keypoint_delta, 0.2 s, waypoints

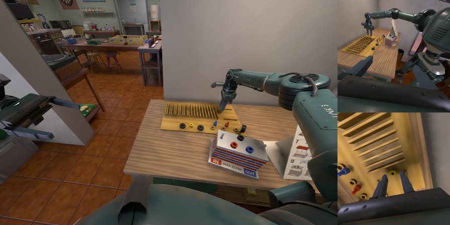R 335 450 551, 0 100 -1, 25 1 97, 34. L -322 244 242, 96 29 -3, -3 2 -100, 110. Base. Camera 503, 0 67 74, 100 0 0

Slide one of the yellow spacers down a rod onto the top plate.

R499522497499500502501500502 L501500501 B500500500
